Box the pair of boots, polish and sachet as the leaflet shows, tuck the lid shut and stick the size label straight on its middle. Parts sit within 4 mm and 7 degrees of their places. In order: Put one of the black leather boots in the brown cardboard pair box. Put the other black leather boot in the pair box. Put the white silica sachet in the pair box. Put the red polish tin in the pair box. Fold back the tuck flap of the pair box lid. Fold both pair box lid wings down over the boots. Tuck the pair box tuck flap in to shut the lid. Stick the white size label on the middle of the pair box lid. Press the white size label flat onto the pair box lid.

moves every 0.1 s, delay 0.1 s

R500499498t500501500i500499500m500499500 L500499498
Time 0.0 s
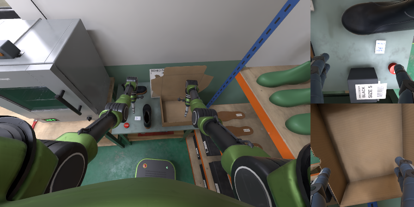C559 R562717373500600500507500600126t500425646i512574647m488574647e557631309 L452717381500600500493500400126t500575645i512426647m488426647e447631317

R503505500504501500500t500505500i500495500m500495500
R509515504509503500500
R516521504514506500500t500504500i500496500m500496500
R522519501517508500500t500504500i500496500m500496500 L500498498
R525511495518510500500t500504500i500496500m500496500
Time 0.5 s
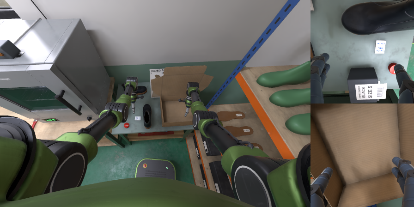C559 R565722375500600509511491599120t500431646i512568647m488568647e559633307 L452717381500600500493500400126t500575645i512426647m488426647e447631317

R527502489518510501500t500504500i500496500m500496500
R522497488514508501500t500504500i500496500m500496500
Rt500504500i500496500m500496500
Rt500504500i500496500m500496500
R501499499501501500500t500504499i500496499m500497499
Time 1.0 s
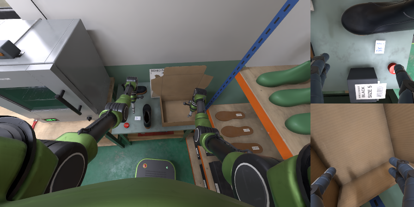C559 R573723373501596528522472594107t500437646i512561647m488561647e561645291 L452717382500600500493500400126t500575645i512426647m488426647e447631318

Rt500504500i500496500m500496500
Rt500504500i500496500m500496500
Rt500505500i500495500m500495500
hold
R500499497t500504500i500496500m500496500
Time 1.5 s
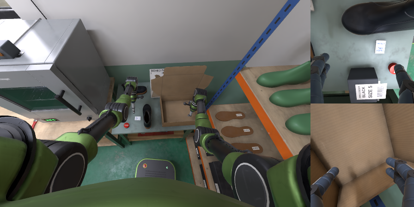C559 R574723373501596529522472593094t500444646i512555647m488555647e561646290 L452717381500600500493500400126t500575645i512426647m488426647e447631317

R500498497t500505500i500495500m500495500
Rt500505500i500495500m500495500
Rt500505500i500495500m500495500
Rt500505500i500495500m500495500
Rt500505500i500495500m500495500
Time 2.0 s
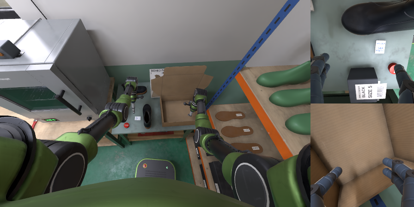C559 R574723372501596529522472593081t500450646i512548647m488549647e561646289 L452717381500600500493500400126t500575645i512426647m488426647e447631318

Rt500505500i500495500m500495500
Rt500505500i500495500m500495500
Rt500505500i500495500m500495500 B503500499
Rt500505500i500495500m500495500 B512500497
Rt500505500i500495500m500495500 B524499493
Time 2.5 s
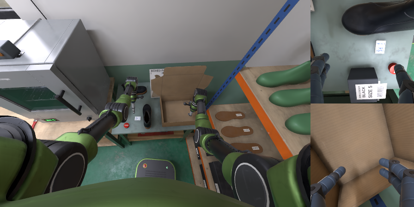C559 R574723373501596529522472593067t500458646i512541647m488542647e561646290 L452717382500600500493500400126t500575645i512426647m488426647e447631318

R500501502t500505500i500495500m500495500 B534499491
Rt500505500i500495500m500495500 B537499490
Rt500505500i500495500m500495500 B532499492
Rt500505500i500495500m500495500 B522499494
Rt500505500i500495500m500495500
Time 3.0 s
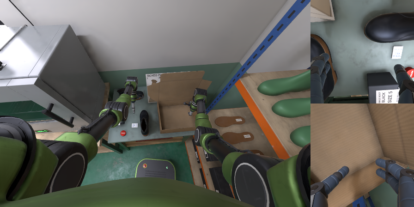C559 R574724371501596528522473594053t500465646i512534647m488535647e561645286 L452718380500600499493499400126t500575645i512426647m488426647e447630314

Rt500505500i500495500m500495500
Rt500505500i500495500m500495500
Rt500505500i500495500m500495500
Rt500505500i500495500m500495500
Rt500505500i500495500m500495500
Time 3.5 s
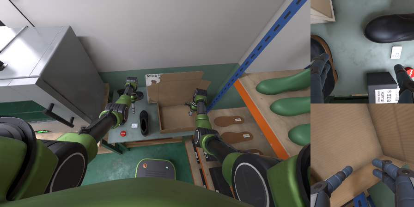C558 R574722374501596529522471593038t500472646i512527647m488528647e561646291 L452717382500600501493501400126t500575645i512426647m488426647e447632320

Rt500505500i500495500m500495500
Rt500505500i500495500m500495500
Rt500505500i500495500m500495500
Rt500505500i500495500m500495500
Rt500505500i500495500m500495500
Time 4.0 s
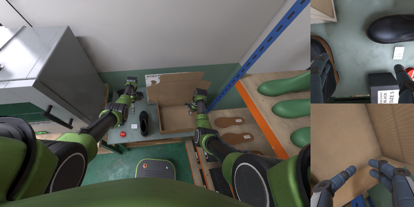C559 R574723372501596529522472593024t500480646i512520647m488521647e561646289 L452717381500600500493500400126t500575645i512426647m488426647e447631317

Rt500505500i500495500m500495500
Rt500505500i500495500m500495500
R500500500t500505500i500495500m500495500
Rt500505500i500495500m500495500
Rt500505500i500495500m500495500
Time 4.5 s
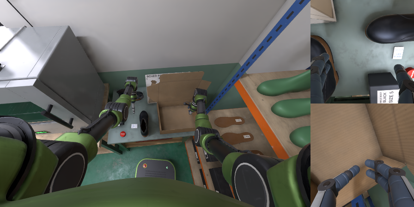C559 R574723372501596529522472593009t500487646i512513647m488514647e561646289 L452717381500600500493500400126t500575645i512426647m488426647e447631317

Rt500505500i500494500m500494500
R498500498500499500500t500505500i500494500m500494500 L499499498501498499500
R490503498497496502500t500504500i500494500m500494500 L496501502503493497500
R481506498493493503500t500505498i500496498m500496498 L492502505506486494500
R474506497491491504500t500513493i500490495m500490495 L489503507508481492500
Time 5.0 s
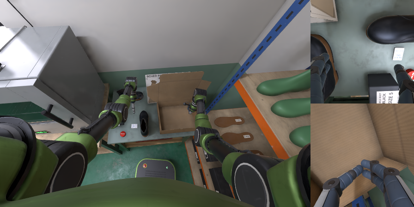C559 R572724372500596527520473594000t500494646i512505647m488506647e561646290 L451717382502600502497502400126t500575645i512426647m488426647e446631317

R473504496490490504500t500518490i500486493m500486493 L487503507509479491500
R481502496493493503500t500522487i500483491m500483491 L487502507509478491500
R490500496496496502500t500514493i500488495m500488495 L487501506508478491500
Rt500507497i500494498m500494498 L488500505508478491500
Rt500499500i500499500m500499500 L488499504507478490500
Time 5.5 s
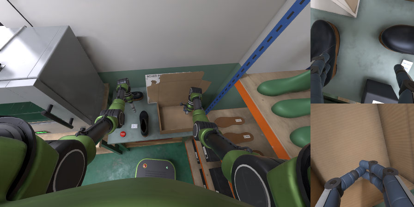C559 R565725371494598517512484598000t500499643i512503646m488503645e560642296 L447719385511598515527512404126t500575645i512426647m488426647e441637311

Rt500498500i500501500m500501500 L488498503507477490500
Rm500501500 L487496503507477490500
L487495502507477490500
L486494503507478490500
R500499499t500501500i500499500 L486493502507478490500
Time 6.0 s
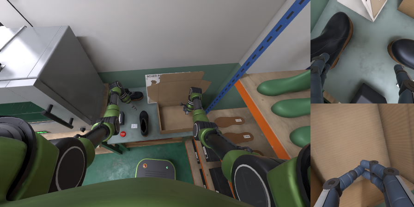C559 R564725371493598517512484598000t500496644i512504646m488505646e560642296 L442718388517594529557514419126t500575645i512426647m488426647e435643303

Rm500499500 L487492502507478490500
L487491502507478490500
L486491503507478490500
L486490504507478490500
L486489504507478490500
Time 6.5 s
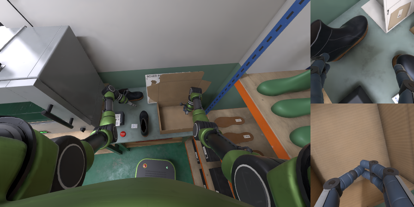C559 R564725371493598517512484598000t500496644i512504646m488504646e560642297 L436715390519588543581511442126t500575645i512426647m488426647e432648294

L486488505507478490500
L485488505507478490500
L485487506507478490500
L485487506507478489500
L485486506507478489500
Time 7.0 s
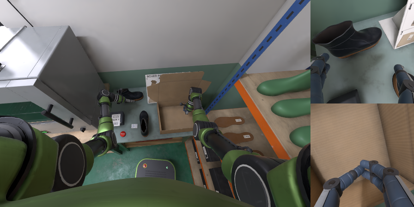C559 R564725371493598517512484598000t500496644i512504646m488504646e560642297 L430710393515581556596503471126t500575645i512426647m488426647e432651286

L484486507507477489500
L484485506507477490500
L484485507507478490500
L485485507507478490500
L485487508507479490500
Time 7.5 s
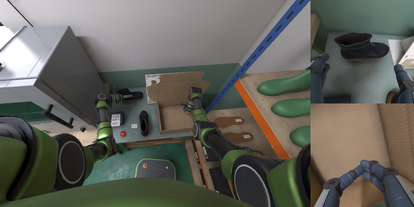C559 R565725371493598517512484598000t500496644i512504646m488504646e560642297 L424704396507574567599489502126t500575645i512426647m488426647e433654279

L488495513506482491500
L491505519505487494500
L495518527
L497524529
L499520522
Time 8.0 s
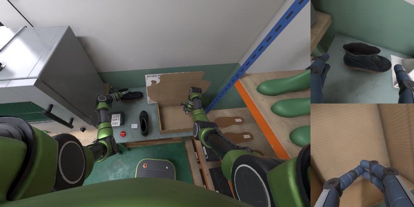C559 R564725371493598517512484598000t500496644i512504646m488504646e560642297 L419705404500569572596479520126t500575645i512426647m488426647e432654279

L500511511500499500500
hold
hold
hold
hold
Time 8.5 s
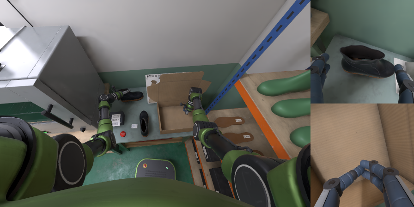C559 R564725371493598517512484598000t500496644i512504646m488504646e560642297 L419709408499569572595479521126t500575645i512426647m488426647e431651285

hold
R500500500
R500500501m500499499
R500500500
hold
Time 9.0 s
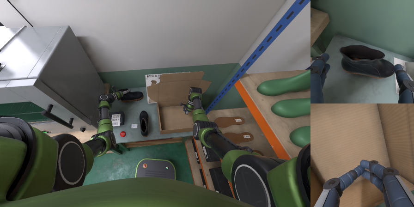C559 R565726371493598517512484598000t500496644i512504646m488504646e560641297 L419709408499569572595479521126t500575645i512426647m488426647e431651285

hold
L500500500
L501505506
Rt500502500 L501511514
L501515518
L501516518
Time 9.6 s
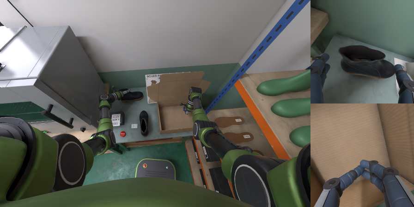C559 R564726371493598517512484598000t500496644i512504646m488504646e560641297 L419711410499569572595479521126t500575645i512426647m488426647e430650288

Rt500501499 L500515517
Rm500499500 L500514515
L500509510
Rm500498500
hold
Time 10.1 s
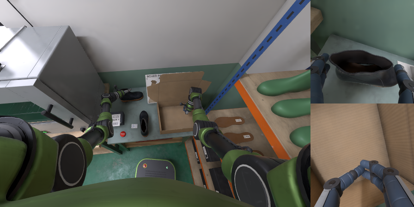C559 R564726371493598517512484598000t500496644i512504646m488505646e560641297 L419718417499569572595479521126t500575645i512426647m488426647e427644299

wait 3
Ri500498499
L501498498
hold
L501498497
hold
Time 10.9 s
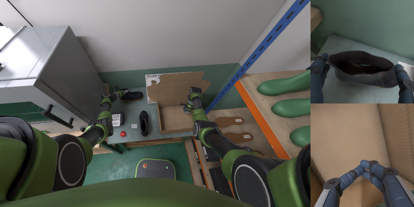C559 R564726371493598517512484598000t500496644i512504646m488504646e560641297 L419718417499569572595479521126t500575645i512426647m488426647e427643300

hold
hold
Lt500496500i500504500m500504500
Lt500488500i500512500m500512500
Lt500488500i500512500m500512500
Lt500489500i500511500m500511500
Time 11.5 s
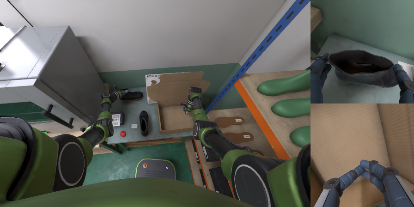C559 R564726371493598517512484598000t500496644i512504646m488504646e560641297 L419718417499569572595479521122t500570646i512431647m488431647e427644299

Lt500497502i500502501m500502501
Lt500484504i500511503m500511503
Lt500471504i500520504m500521504
Lt500468503i500524504m500525504
Lt500466501i500526502m500526502
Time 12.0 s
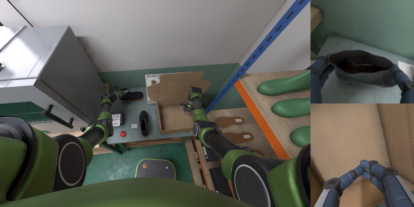C559 R564726371493598517512484598000t500496644i512504646m488504646e560641297 L419718417499569572595479521111t500565646i512436647m488436647e427644299

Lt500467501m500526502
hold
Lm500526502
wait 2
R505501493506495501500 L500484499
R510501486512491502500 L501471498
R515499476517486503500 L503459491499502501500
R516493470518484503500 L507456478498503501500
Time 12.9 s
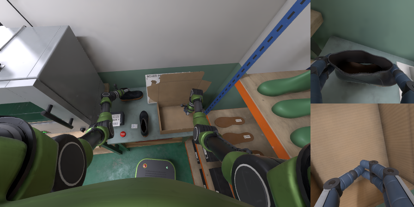C559 R566726369491597523506477597000t500496644i512504646m488504646e560644292 L419713417499569572595479521111t500564646i512436647m488436647e428645296

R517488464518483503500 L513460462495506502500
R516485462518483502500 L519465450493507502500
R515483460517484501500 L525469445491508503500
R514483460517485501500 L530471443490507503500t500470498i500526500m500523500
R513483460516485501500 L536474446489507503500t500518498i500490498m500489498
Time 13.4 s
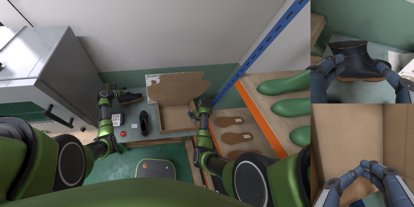C559 R572721356480588543486454588000t500496644i512504646m488504646e559655267 L426699402502575566598484515060t500535648i512458649m488459649e433653282

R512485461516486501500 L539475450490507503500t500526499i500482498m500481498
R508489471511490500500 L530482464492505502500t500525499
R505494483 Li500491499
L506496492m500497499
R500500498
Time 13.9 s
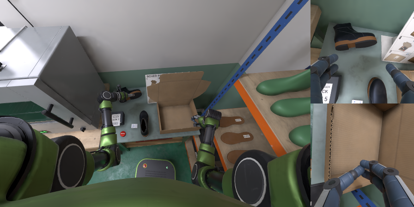C558 R576716345472580553474440576000t500496644i512504646m488504646e554658249 L437691386504582557599489510099t500558646i512443647m488443647e438657270

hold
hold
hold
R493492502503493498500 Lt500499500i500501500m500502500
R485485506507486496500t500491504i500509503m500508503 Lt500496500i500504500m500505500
